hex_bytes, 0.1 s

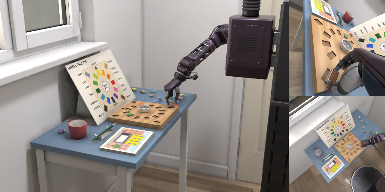R 131 570 1630, 1 100 0, -90 1 -43, 15, tips 13 20 104, 13 59 105, 5 38 53, -9 36 47, -18 35 43. Base. Camera 623, 0 31 95, 100 1 0

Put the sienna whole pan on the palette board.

81480780C800800800FFF800800800800800800800800800800800800800800800800800800
